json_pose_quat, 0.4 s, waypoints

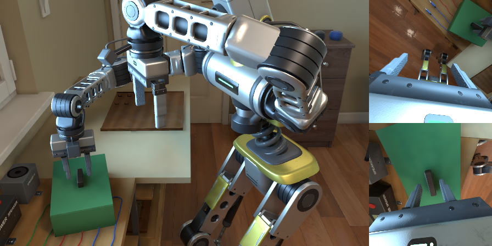R 522 -107 102, 0 0 -100, -99 17 0, 44. L 382 132 368, 0 0 -100, 0 -100 0, 110. Base. Camera 612 793 698, -38 -80 -46, -90 43 -2
{"right": {"position": [0.522, -0.107, 0.102], "rotation": [0.001, -0.644, 0.765, 0.000], "gripper": 0.044}, "left": {"position": [0.382, 0.132, 0.368], "rotation": [0.000, -1.000, -0.001, 0.000], "gripper": 0.110}, "base": [0.000, 0.000, 0.000]}

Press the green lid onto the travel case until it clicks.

{"right": {"position": [0.521, -0.108, 0.176], "rotation": [-0.001, -0.644, 0.765, -0.001]}}
